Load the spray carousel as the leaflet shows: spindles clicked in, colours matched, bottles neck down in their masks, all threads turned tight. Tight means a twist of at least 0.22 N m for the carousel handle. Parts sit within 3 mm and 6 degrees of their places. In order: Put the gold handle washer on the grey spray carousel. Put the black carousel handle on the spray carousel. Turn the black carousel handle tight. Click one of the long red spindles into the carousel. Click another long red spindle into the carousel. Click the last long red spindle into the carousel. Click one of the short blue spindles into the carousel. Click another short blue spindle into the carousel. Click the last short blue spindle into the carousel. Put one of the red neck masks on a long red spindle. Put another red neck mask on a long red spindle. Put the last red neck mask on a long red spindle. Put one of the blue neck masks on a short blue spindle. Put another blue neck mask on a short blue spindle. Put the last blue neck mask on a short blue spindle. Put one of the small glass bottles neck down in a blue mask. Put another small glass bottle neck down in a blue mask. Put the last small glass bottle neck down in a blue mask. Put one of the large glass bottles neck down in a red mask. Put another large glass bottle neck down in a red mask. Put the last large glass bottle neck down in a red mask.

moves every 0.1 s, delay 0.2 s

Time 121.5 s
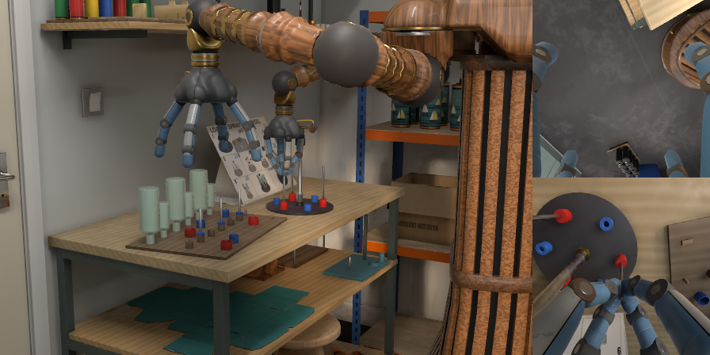C510 R513597821500600500402500480001t500490680i510500679m499510680r489499679e599499874 L467554627500600500527500596195t500610679i610500679m500390679r390500679e533501548

R501493500t500508496i489500494m501488494r510500495
R500488499t500499500i499500500m500499500r501500500
R498482496i501500500m500501500r499500500
R496479492500501500500t500499499i501500499m500502499r499500499
R489483484500502500500t500500498i502500499m500503499r499500498
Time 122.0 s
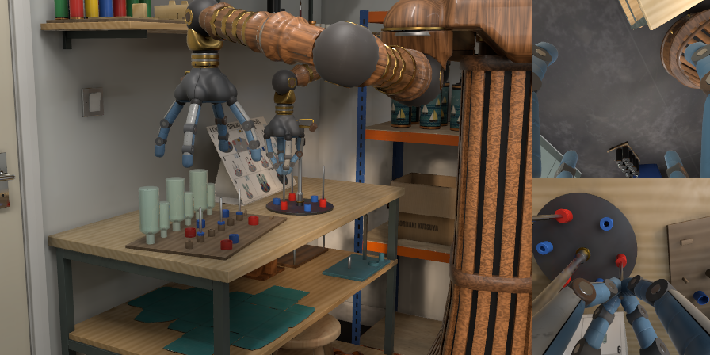C510 R512595820500600500402500480004t500487681i511500680m499510680r488499680e599497873 L467554627500600500527500596195t500610679i610500679m500390679r390500679e533501548

R482488477500503500500t500496499i505500499m500506499r495500499e471494494
R475494470499505500500t500492499i510500500m501510500r490500500e461497491
R471500465499506500500t500487499i514500500m501514500r485501500e454505489
R469505463499506501500t500489499i513500500m501513500e451509486
